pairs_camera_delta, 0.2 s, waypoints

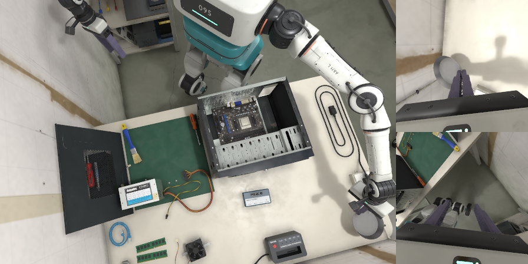R -350 -344 986, 29 40 87, -77 -44 46, 76. L 658 322 944, 26 56 79, -51 -62 60, 3. Base. Camera 1802, -1 -22 -97

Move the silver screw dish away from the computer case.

R: position x=+0 y=+0 z=+0 | L: rotation rx=-0.2 ry=+0.1 rz=+0.0 grip=-1 | base forward=+0 left=+0 turn_left=+0.0
